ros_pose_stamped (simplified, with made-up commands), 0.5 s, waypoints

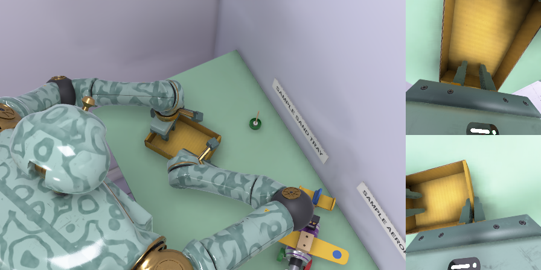R 399 -57 29, 54 9 -84, 16 -99 0, 6. L 405 83 26, -1 -1 -100, -98 -22 1, 29. Base. Camera -59 -370 1383, 35 25 -90, 64 -77 3
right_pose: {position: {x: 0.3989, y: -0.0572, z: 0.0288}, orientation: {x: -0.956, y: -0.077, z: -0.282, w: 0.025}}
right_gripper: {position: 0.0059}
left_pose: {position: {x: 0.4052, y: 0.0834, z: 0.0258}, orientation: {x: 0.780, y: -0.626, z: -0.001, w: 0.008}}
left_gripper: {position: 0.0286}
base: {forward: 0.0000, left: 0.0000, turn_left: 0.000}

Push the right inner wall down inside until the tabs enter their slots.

right_pose: {position: {x: 0.3988, y: -0.0576, z: 0.0244}, orientation: {x: -0.957, y: -0.076, z: -0.279, w: 0.027}}
right_gripper: {position: 0.0000}
left_pose: {position: {x: 0.4463, y: 0.0477, z: 0.0655}, orientation: {x: 0.870, y: -0.479, z: -0.046, w: 0.109}}
left_gripper: {position: 0.0000}
